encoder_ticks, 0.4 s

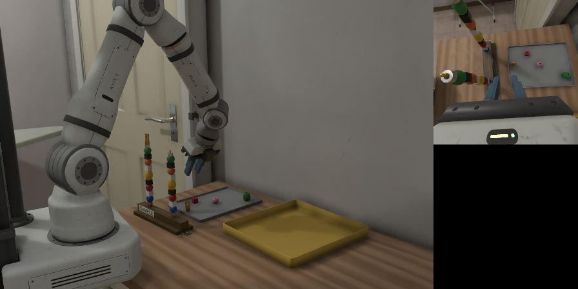R joints -13 23 125 50 44 51, 445 208 172, -11 52 -85, 98 20 -1, 27. Torso joints 511. Base. Camera -159 -1109 614, 45 86 -24, 88 -47 -3
1904,2310,3468,2615,2549,2625,27,511,0,0,2048

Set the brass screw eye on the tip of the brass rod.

1817,2438,3425,2746,2444,2579,27,511,0,0,2048
